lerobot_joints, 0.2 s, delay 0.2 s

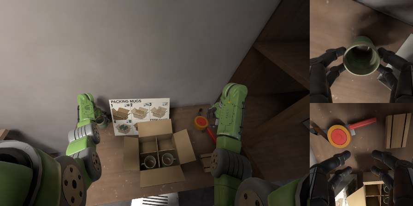R joints 16 -14 83 38 129 136 -75, 500 -314 259, 0 -1 -100, -99 -14 0, 39, tips 18 -28 147, 18 28 146, -18 28 146, -18 -28 146. L joints 31 28 21 33 150 99 -121, 533 471 83, 0 0 -100, 51 -86 0, 59, tips 19 39 146, 18 -37 146, -18 -37 146, -18 38 146. Torso joints 839. Base. Head 5 52. Camera 109 8 899, 61 5 -79, 9 -100 0
{"right_j1.pos": 15.6, "right_j2.pos": -13.9, "right_j3.pos": 82.9, "right_j4.pos": 38.2, "right_j5.pos": 128.5, "right_j6.pos": 136.1, "right_j7.pos": -74.9, "right_grip.pos": 31, "right_thumb_x.pos": 18.5, "right_thumb_y.pos": -27.9, "right_thumb_z.pos": 146.6, "right_index_x.pos": 18.4, "right_index_y.pos": 27.6, "right_index_z.pos": 146.0, "right_middle_x.pos": -18.4, "right_middle_y.pos": 27.7, "right_middle_z.pos": 146.5, "right_ring_x.pos": -18.4, "right_ring_y.pos": -27.9, "right_ring_z.pos": 146.4, "left_j1.pos": 31.2, "left_j2.pos": 27.8, "left_j3.pos": 21.4, "left_j4.pos": 32.9, "left_j5.pos": 149.7, "left_j6.pos": 98.5, "left_j7.pos": -120.7, "left_grip.pos": 47, "left_thumb_x.pos": 19.0, "left_thumb_y.pos": 38.6, "left_thumb_z.pos": 146.4, "left_index_x.pos": 18.4, "left_index_y.pos": -36.7, "left_index_z.pos": 146.3, "left_middle_x.pos": -18.4, "left_middle_y.pos": -36.9, "left_middle_z.pos": 146.3, "left_ring_x.pos": -18.4, "left_ring_y.pos": 37.7, "left_ring_z.pos": 146.5, "t1.pos": 839.0, "forward.pos": 0.0, "left.pos": 0.0, "turn_left.pos": 0.0, "pan.pos": 5.0, "tilt.pos": 52.0}

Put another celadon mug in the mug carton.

{"right_j1.pos": 15.6, "right_j2.pos": -14.0, "right_j3.pos": 83.0, "right_j4.pos": 38.3, "right_j5.pos": 128.5, "right_j6.pos": 136.1, "right_j7.pos": -75.0, "right_grip.pos": 31, "right_thumb_x.pos": 18.5, "right_thumb_y.pos": -27.9, "right_thumb_z.pos": 146.6, "right_index_x.pos": 18.4, "right_index_y.pos": 27.7, "right_index_z.pos": 146.0, "right_middle_x.pos": -18.4, "right_middle_y.pos": 27.5, "right_middle_z.pos": 146.4, "right_ring_x.pos": -18.4, "right_ring_y.pos": -28.0, "right_ring_z.pos": 146.4, "left_j1.pos": 31.1, "left_j2.pos": 26.6, "left_j3.pos": 23.2, "left_j4.pos": 33.8, "left_j5.pos": 148.9, "left_j6.pos": 100.5, "left_j7.pos": -121.4, "left_grip.pos": 35, "left_thumb_x.pos": 18.9, "left_thumb_y.pos": 26.9, "left_thumb_z.pos": 144.5, "left_index_x.pos": 18.4, "left_index_y.pos": -19.8, "left_index_z.pos": 143.5, "left_middle_x.pos": -18.4, "left_middle_y.pos": -20.1, "left_middle_z.pos": 143.4, "left_ring_x.pos": -18.4, "left_ring_y.pos": 20.2, "left_ring_z.pos": 143.6, "t1.pos": 839.0, "forward.pos": -0.1, "left.pos": -0.1, "turn_left.pos": 0.0, "pan.pos": 4.9, "tilt.pos": 52.0}
